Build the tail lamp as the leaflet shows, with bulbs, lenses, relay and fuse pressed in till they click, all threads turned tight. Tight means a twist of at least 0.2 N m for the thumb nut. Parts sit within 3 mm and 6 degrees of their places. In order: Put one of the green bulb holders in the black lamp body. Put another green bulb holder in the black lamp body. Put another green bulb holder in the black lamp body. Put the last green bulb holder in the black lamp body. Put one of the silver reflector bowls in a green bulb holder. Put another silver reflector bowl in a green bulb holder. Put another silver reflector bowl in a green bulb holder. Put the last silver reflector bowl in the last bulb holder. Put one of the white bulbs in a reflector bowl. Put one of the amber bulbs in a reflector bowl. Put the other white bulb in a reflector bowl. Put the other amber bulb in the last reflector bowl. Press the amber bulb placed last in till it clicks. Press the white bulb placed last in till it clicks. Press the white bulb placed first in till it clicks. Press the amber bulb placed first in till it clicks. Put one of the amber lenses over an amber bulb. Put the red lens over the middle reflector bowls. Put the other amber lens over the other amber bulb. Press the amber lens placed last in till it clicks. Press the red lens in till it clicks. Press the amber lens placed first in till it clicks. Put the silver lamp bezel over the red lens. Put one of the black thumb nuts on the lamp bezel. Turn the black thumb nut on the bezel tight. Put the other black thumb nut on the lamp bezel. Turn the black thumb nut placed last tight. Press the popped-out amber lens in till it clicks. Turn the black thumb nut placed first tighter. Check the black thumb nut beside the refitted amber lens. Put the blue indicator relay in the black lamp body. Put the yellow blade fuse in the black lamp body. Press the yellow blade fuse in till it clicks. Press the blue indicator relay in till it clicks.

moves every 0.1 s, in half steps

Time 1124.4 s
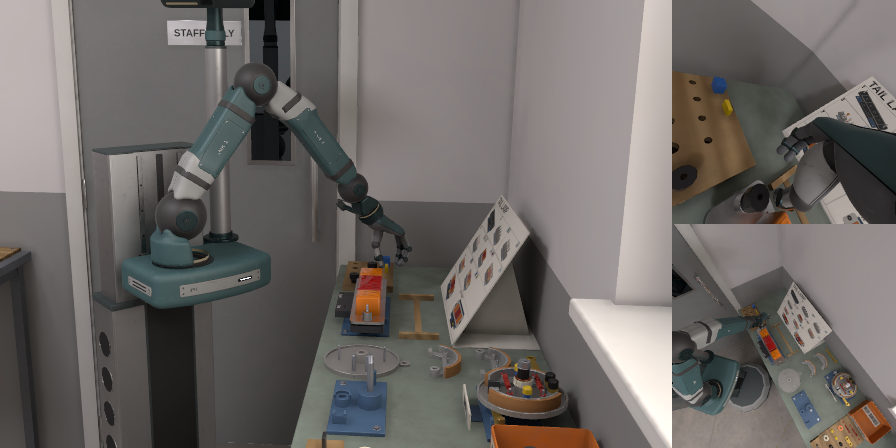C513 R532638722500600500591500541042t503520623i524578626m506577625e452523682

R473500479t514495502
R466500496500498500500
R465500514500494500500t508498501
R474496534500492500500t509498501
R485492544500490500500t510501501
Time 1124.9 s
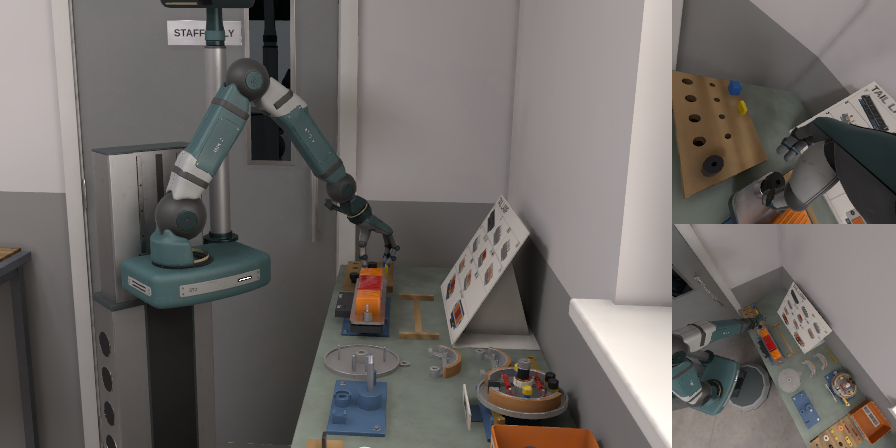C513 R525638725500600500589500545050t514513625i524578626m506577625e447520681

R495494532t508503500
Rt502502500
Rt498501500
Rt496501500
R500500500
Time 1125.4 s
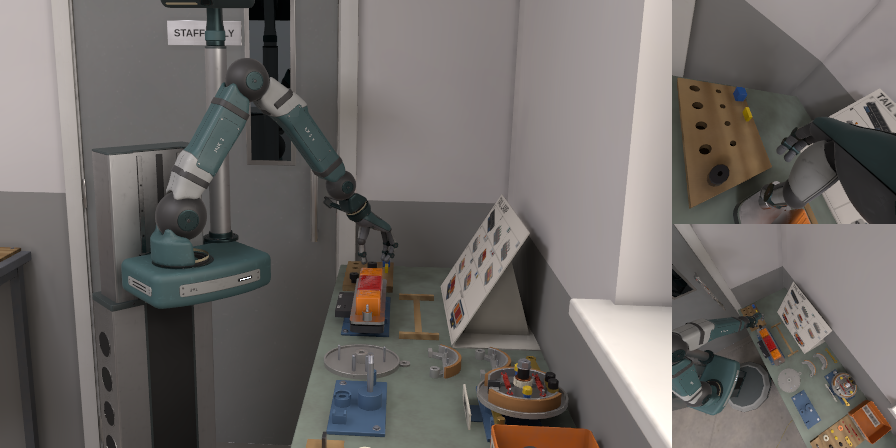C513 R524637727500600500588500547046t516516625i524578626m506577625e447520682

hold
R500492500t500505500i500494500m500495500
R500482500t500505500
R495476503t500501500i500498500m500498500
R487476508500496500500t500508498i499496499m500496499
R473490518500492500500t500500499i500499500m500499500
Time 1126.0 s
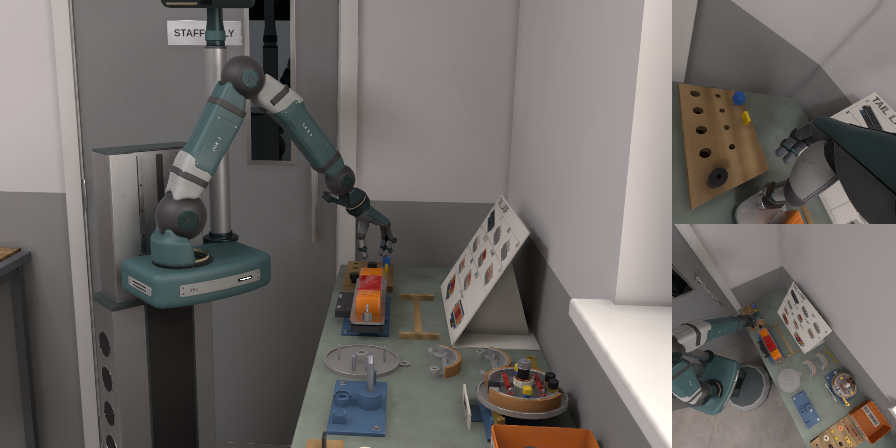C513 R523633728500600500588500547037t515521624i524573625m506573625e444519681

R457512529500490500500t500507499i500495499m500496499
R450530534500488500500t501511498i500493499m500494499
R452538533500488500500t500499501i500501500m500501500
R461536526500490500500
R475530516m500504501
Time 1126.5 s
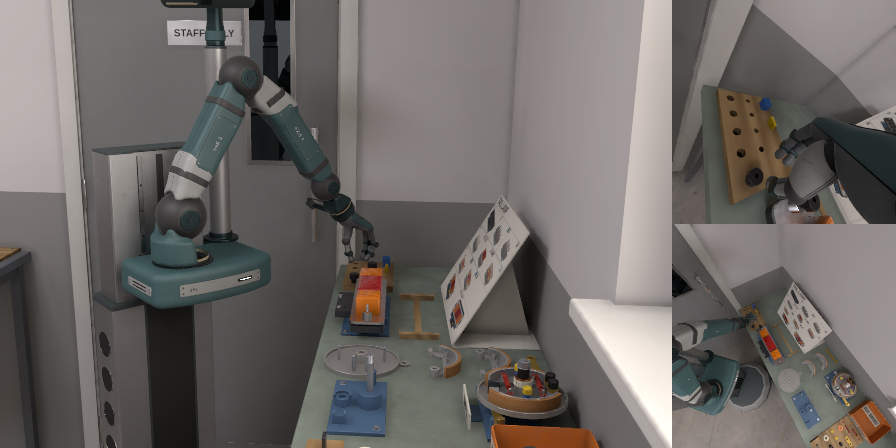C513 R512640735500600500583500556030t516525624i524570625m506571625e443519685

R488520508
hold
R498502502t500499500
hold
hold
hold
